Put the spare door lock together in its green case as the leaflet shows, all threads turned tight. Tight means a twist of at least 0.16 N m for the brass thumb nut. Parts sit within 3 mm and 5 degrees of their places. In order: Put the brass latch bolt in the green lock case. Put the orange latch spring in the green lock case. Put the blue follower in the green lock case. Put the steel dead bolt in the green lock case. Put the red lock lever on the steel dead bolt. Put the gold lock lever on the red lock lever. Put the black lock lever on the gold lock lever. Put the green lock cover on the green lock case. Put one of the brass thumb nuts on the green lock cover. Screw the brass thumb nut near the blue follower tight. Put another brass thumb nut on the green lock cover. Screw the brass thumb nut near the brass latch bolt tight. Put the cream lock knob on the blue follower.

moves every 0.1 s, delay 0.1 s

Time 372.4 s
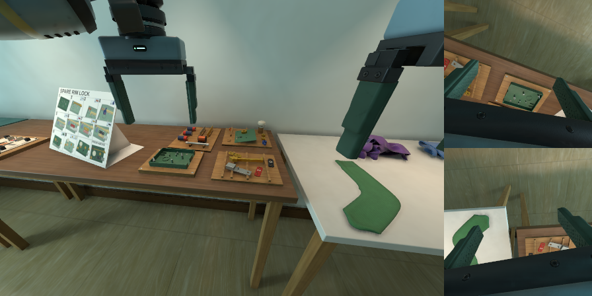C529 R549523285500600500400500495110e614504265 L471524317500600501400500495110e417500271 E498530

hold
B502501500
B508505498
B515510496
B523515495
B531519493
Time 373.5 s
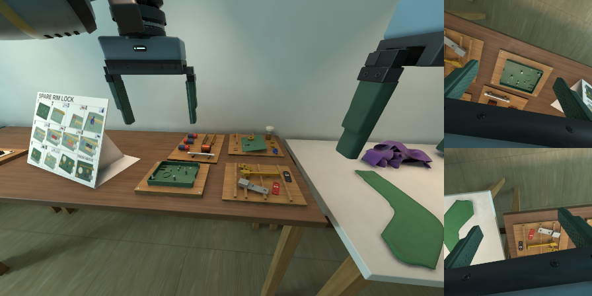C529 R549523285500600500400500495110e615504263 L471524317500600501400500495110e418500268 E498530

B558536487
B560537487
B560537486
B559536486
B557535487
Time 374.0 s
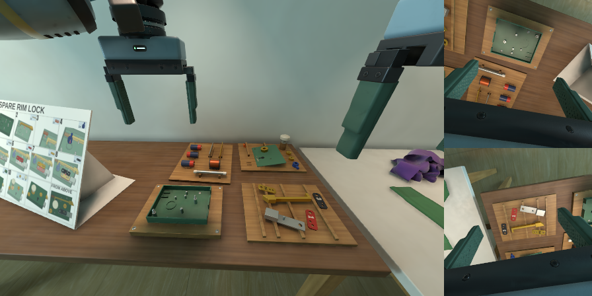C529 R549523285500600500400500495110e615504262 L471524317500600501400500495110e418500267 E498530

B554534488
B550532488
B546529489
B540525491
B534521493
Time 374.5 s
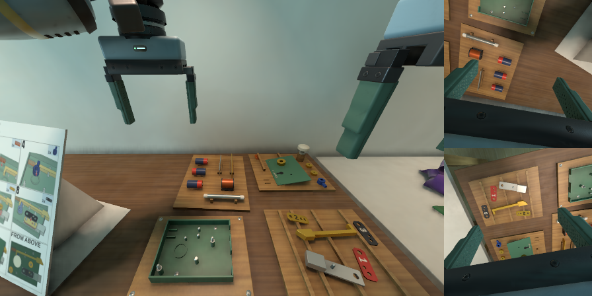C529 R549523285500600499400500495110e615504263 L471524317500600501400500495110e418500268 E498530

B527516494
B520512495
B512508497
hold
hold
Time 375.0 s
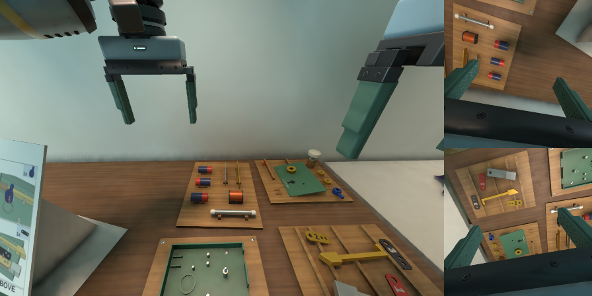C529 R549523285500600499400500495110e614504264 L471525317500600501400500495110e417500270 E498530

hold
hold
hold
hold
hold
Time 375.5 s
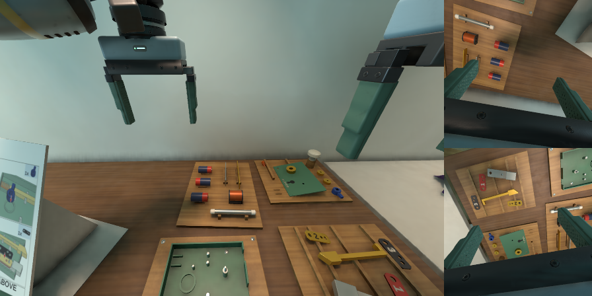C529 R549523285500600500400500495110e614504265 L471524317500600501400500495110e417500271 E498530

hold
E490507
E465525
E434547
E413562
E413562
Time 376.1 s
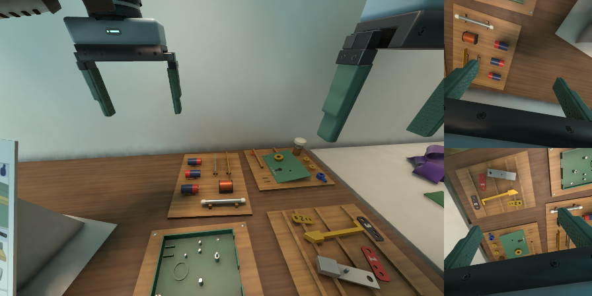C534 R542521291500600500401500484110e608502278 L461523314500600501401500484110e412498261 E491534

E436546
hold
hold
hold
hold
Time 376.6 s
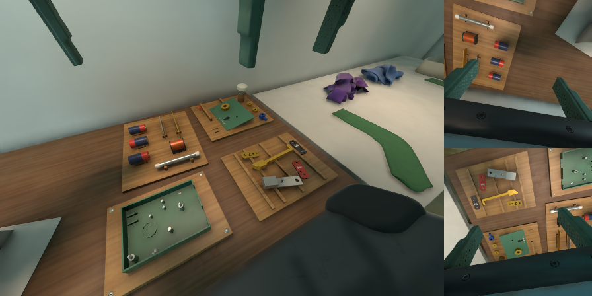C547 R520516302500600499411500454110e587497311 L436518299500600501411500454110e406493234 E473547

hold
hold
L499490498
L497478495501500501500
L491470484504500502500
L485469473506500503500
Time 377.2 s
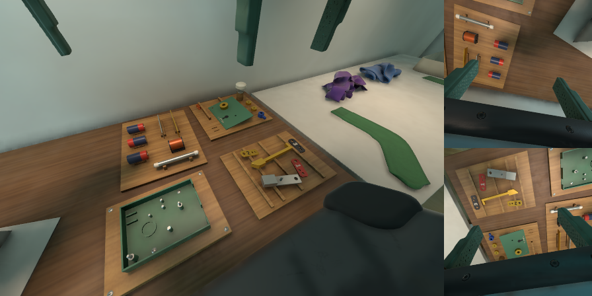C547 R520516303500600499412500453110e587497311 L435513298499600501411500453110e407491233 E473548

L477476462508500504500
L474486456509500505500
L472494453510500505500e463510454
L472498453510500505500e465517456
L472501453510500505500e468521457
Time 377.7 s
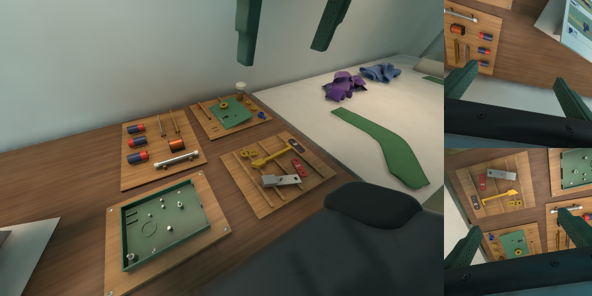C547 R520516303500600499412500453110e587497311 L424503278491598517411500454110e394490213 E473548

L473502454510500505500e472522456
L473504456509500505500e476524456
L475507459508500504500
L482509469506500503500
L489510480503500502500
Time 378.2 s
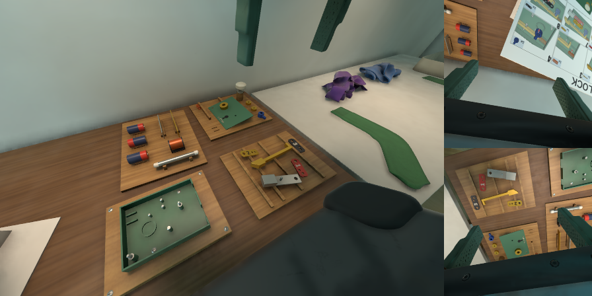C547 R520516303500600499412500453110e587497311 L410504254482592535411501454110e380502189 E473548

L495507491501500501500
hold
hold
hold
R501497500500508500460
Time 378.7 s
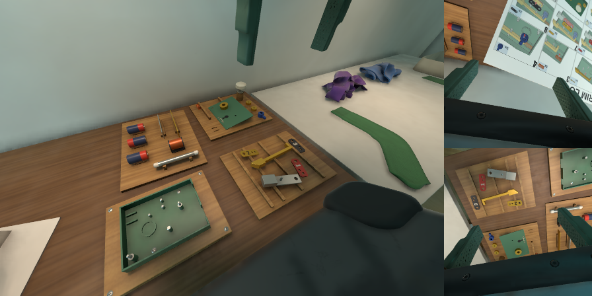C547 R520516303500600499412500453110e587497311 L407507248481591538411500454110e377506183 E473548

R502493501500517500460
R502492502500526500460
R503494503500533500460
R503497503500538500460
R504498503500539500460
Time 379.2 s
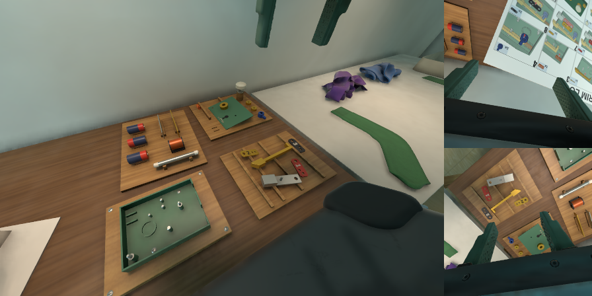C547 R521513304500600499400500494056e588495309 L407507248481591538411500454110e377506183 E473548

R503499503500539501471
R502500502500527501500
R501500501500511500500
R500500500
hold
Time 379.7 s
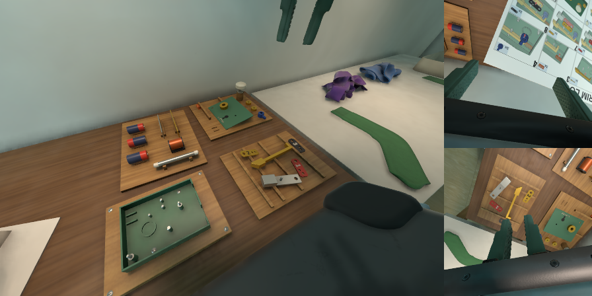C547 R522512305499600499408500540019e590494308 L407507248481591538411500454110e377506183 E473548

hold
R501504501500508500500
R502509502500517500500
R503514502500527500500e505510505
R503517503500534500500e503517510
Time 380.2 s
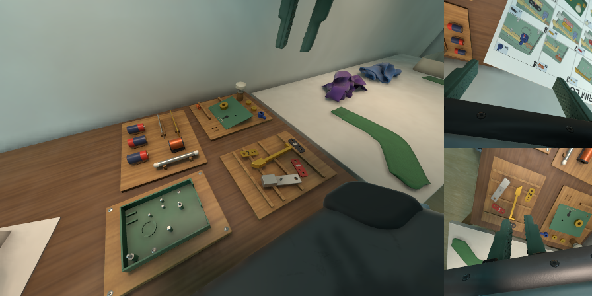C547 R522515305500600500416500554019e591495309 L407507248481591538411500454110e377506183 E473548

R504520504500538500500e505517509
R504520504500540500500e509512504
R504519503500540500500e508511503
R504520503500540500500e509511502
R504520503500540500500e509510501
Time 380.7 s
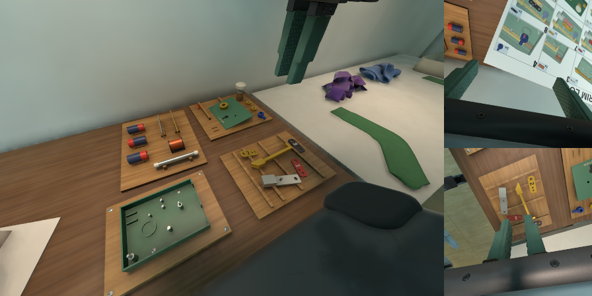C547 R524525307500600500472500596019e594502312 L407507248481591538411500454110e377506183 E473548

R504520503500540500500e508511502
R504520503500540500500
R504520504500540500500
R504519503500540500500e507511502
R504519503501540500500
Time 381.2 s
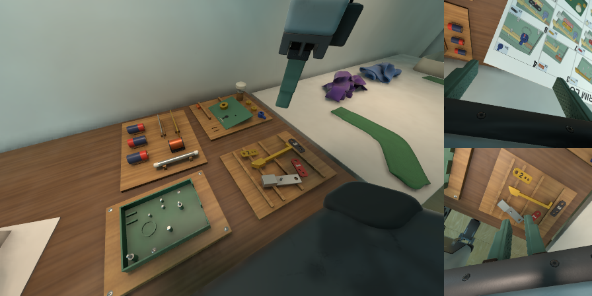C547 R526536308500600500544500590019e598507312 L407507248481591538411500454110e377506183 E473548

R504520503500540500500
R504520504500540500500
R504520504500541500500e507511501
R504520503501540501500e506512501
R504520503500540501500e508510499
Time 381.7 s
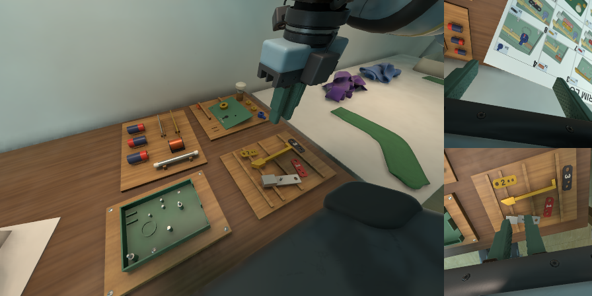C547 R529547310500600500593500536019e602513313 L407507248481591538411500454110e377506183 E473548

R504520503500540500500e507506498
R504520503500540500500e507504497
R504520504500540500500e507506498
R504520504500540500500e505512501
R504521503500540500500e506513501
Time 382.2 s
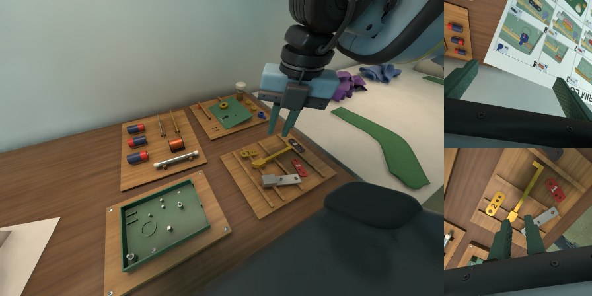C547 R531558312500600500593500464019e606517312 L407507248481591538411500454110e377506183 E473548

R504523503500539500500
R504523503500536500500
R503523502500528500500
R501520502501519500500
R500512501501510500500
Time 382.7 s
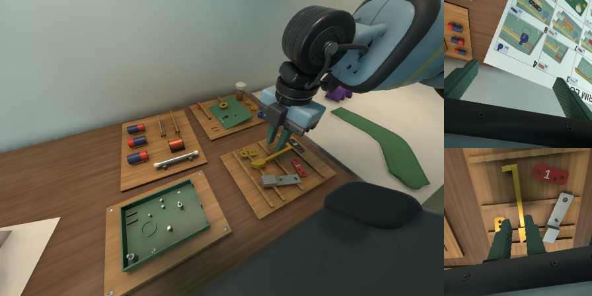C547 R533570313500600500555500416019e609523312 L407507248481591538411500454110e377506183 E473548

hold
hold
R501503498
R501507497499500501500
R500512497
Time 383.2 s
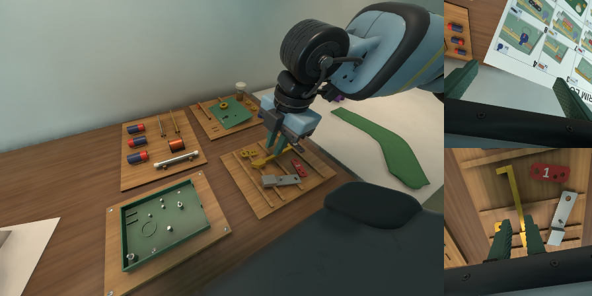C547 R533573313500600500550500413019e609524312 L407507248481591538411500454110e377506183 E473548

R500514497
R500513498
R500511499
R500508500
R500506500
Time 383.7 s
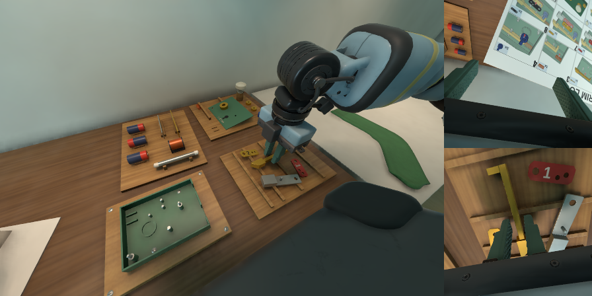C547 R533579312500600500550500413019e610527312 L407507248481591538411500454110e377506183 E473548

hold
R500501500
hold
hold
R500500500500500500481
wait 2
